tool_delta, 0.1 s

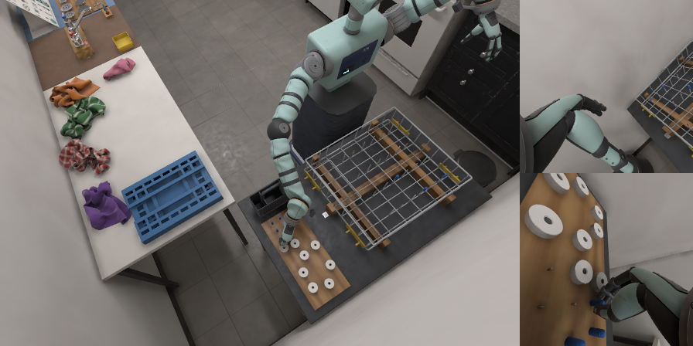R -19 1207 296, -33 94 9, -24 1 -97, 6, tips 12 29 105, 20 48 106, 6 48 106. L 642 734 784, 0 100 0, -52 0 85, 81, tips 13 10 103, 18 -89 104, 3 -90 105. Base. Camera 2101, -9 89 44, 100 10 0

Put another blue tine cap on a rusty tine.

R500500500500500500494t501504499i499498499m499498499 L500500500 B500500500
